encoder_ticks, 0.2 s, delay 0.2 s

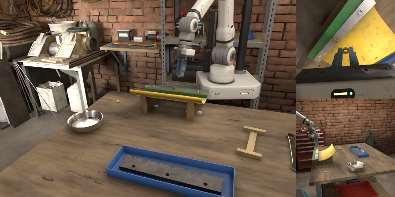R joints 41 2 124 0 40 21, 385 -279 170, 19 -16 -97, 87 49 8, 16. Torso joints 421. Base. Camera 1416 -352 529, -90 -7 -43, -6 100 -4
2509,2068,3456,2045,2505,2286,16,421,0,0,2048

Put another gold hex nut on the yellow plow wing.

2407,2103,3430,2047,2644,2266,8,421,0,0,2048
